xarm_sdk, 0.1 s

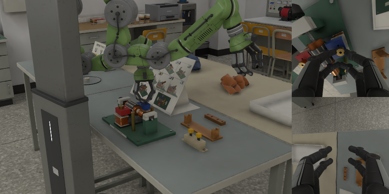R 374 -614 1121, 25 -35 -90, -94 15 -32, 41, tips 19 -29 147, 18 29 147, -18 29 147, -18 -29 147. L 231 -162 918, -9 -14 -99, 81 -59 0, 15, tips 19 15 146, 18 -16 147, -18 -7 143, -18 5 143. Base. Camera -820 -1282 1488, 65 68 -34, 72 -69 -2
right.set_servo_cartesian([373.7, -614.2, 1121.4, -160.4, -17.1, -104.9])
right.set_gripper_position(279)
right.move_thumb(18.5, -28.7, 146.5)
right.move_index(18.4, 28.6, 146.5)
right.move_middle(-18.4, 28.7, 146.5)
right.move_ring(-18.4, -28.8, 146.6)
left.set_servo_cartesian([231.3, -161.9, 918.3, 179.8, 9.4, 54.2])
left.set_gripper_position(100)
left.move_thumb(18.5, 15.2, 146.4)
left.move_index(18.4, -15.6, 146.7)
left.move_middle(-18.4, -6.6, 142.9)
left.move_ring(-18.4, 4.9, 142.8)
base.move(0.0, 0.0, 0.0)

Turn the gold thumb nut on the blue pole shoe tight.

right.set_servo_cartesian([373.7, -613.7, 1121.6, -160.4, -17.1, -104.9])
right.set_gripper_position(280)
right.move_thumb(18.5, -28.0, 146.5)
right.move_index(18.4, 29.0, 146.6)
right.move_middle(-18.4, 28.9, 146.6)
right.move_ring(-18.4, -29.1, 146.7)
left.set_servo_cartesian([225.7, -154.2, 918.8, 179.6, 8.8, 24.6])
left.set_gripper_position(3)
left.move_thumb(18.4, 0.5, 139.9)
left.move_index(18.4, 5.3, 137.7)
left.move_middle(-18.4, 3.1, 138.2)
left.move_ring(-18.4, -4.8, 138.1)
